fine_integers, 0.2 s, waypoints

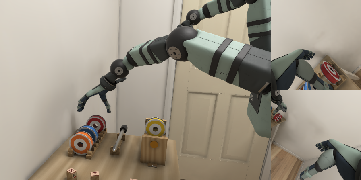R 475 -301 1126, 0 0 -100, 100 0 0, 81, tips 13 -10 103, 18 89 104, 3 90 105, -11 90 102. L 680 53 905, 1 0 -100, -97 -24 0, 81, tips 13 17 100, 18 -95 101, 3 -95 102, -10 -96 99. Base. Camera 277 686 1186, 34 -91 -25, -93 -36 5
47525,-30072,112642,-22199,-22206,23,8060,1254,-1034,10330,1775,8898,10428,331,8962,10529,-1054,8988,10218,67983,5297,90528,-24729,19336,-77,8060,1268,1658,9994,1768,-9491,10102,295,-9522,10226,-1035,-9647,9860,0,0,0

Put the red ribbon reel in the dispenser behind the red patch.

47550,-30067,112625,-22193,-22200,18,8060,1251,-1032,10330,1776,8896,10428,329,8961,10529,-1056,8988,10219,67700,5197,88352,-24759,19361,66,8060,1268,1058,10194,1768,-9091,10302,295,-9322,10326,-1035,-8947,10260,0,16,-4
